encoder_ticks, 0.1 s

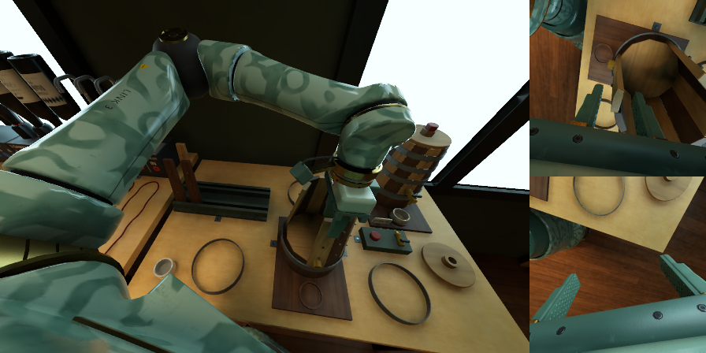R joints 115 79 -96 125 -122 119 132, 374 -358 289, 1 0 -100, 81 -59 1, 110. L joints 114 17 -99 109 -99 95 -8, 376 12 274, -10 -4 -99, 92 38 -11, 40. Torso joints 316. Base. Head 29 45. Camera 146 39 594, 62 34 -71, 49 -87 0
3357,2951,956,3473,658,3406,3547,110,3349,2242,923,3285,921,3127,1962,40,316,0,0,2048,2378,2562

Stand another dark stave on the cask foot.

3357,2951,956,3473,658,3406,3547,110,3395,2297,944,3298,953,3178,2024,44,316,0,0,2048,2378,2562
